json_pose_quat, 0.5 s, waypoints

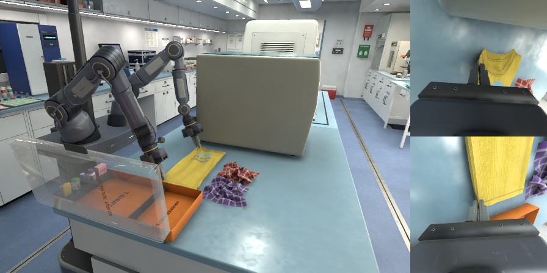R 453 -97 26, 41 0 -91, 91 -1 41, 4. L 453 295 27, 40 0 -92, 92 -1 40, 3. Base. Camera 989 -946 579, -35 87 -34, 93 38 2
{"right": {"position": [0.453, -0.097, 0.026], "rotation": [0.146, 0.694, 0.689, 0.148], "gripper": 0.004}, "left": {"position": [0.453, 0.295, 0.027], "rotation": [0.146, 0.694, 0.690, 0.145], "gripper": 0.003}, "base": [0.000, 0.000, 0.000]}

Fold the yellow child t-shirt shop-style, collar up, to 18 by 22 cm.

{"right": {"position": [0.448, -0.099, 0.026], "gripper": 0.014}, "left": {"position": [0.445, 0.295, 0.026], "rotation": [0.150, 0.690, 0.693, 0.147], "gripper": 0.013}}
